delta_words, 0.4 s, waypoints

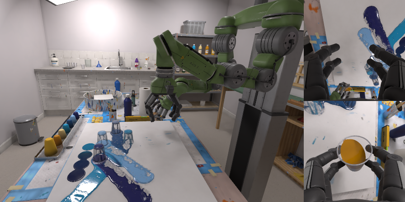R 35 402 967, -55 81 21, -21 -37 90, 45, tips 18 -30 146, 18 31 146, -18 30 146, -18 -28 146. L 47 243 570, 1 100 0, -99 1 -16, 63, tips 19 39 146, 18 -39 146, -18 -39 146, -18 39 146. Base. Camera 559, 1 31 95, 100 -3 0

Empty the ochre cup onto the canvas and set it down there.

R left 7 down 9 away 1 tipaway 11 ccw 16 tipright 8 close 14t500510498i500485497m500486497r500512497 L right 0 tipaway 0 open 1t500500500i500500500m500501500r500500500 B500500500
